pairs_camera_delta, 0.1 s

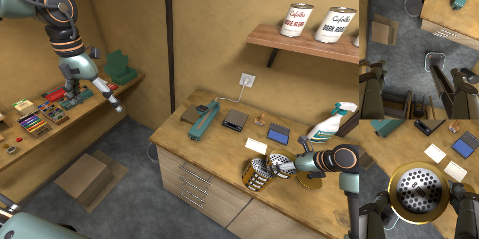R 394 167 601, -13 31 94, 96 -20 19, 103, tips 0 -61 146, 12 59 147, -12 59 147. L -243 -48 464, 0 71 71, 96 20 -20, 126, tips 0 75 145, 12 -74 147, -12 -74 147. Base. Camera 742, 0 -71 -71

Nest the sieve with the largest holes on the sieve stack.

R: position x=-33 y=-7 z=+19 rotation rx=+0.0 ry=-0.1 rz=+0.0 grip=-15 thumb thumb_x=+0 thumb_y=+10 thumb_z=+1 index index_x=+0 index_y=-9 index_z=+1 middle middle_x=+0 middle_y=-9 middle_z=+1 | L: position x=-1 y=+0 z=+0 rotation rx=+0.0 ry=+0.0 rz=+0.0 | base forward=+0 left=+0 turn_left=+0.0
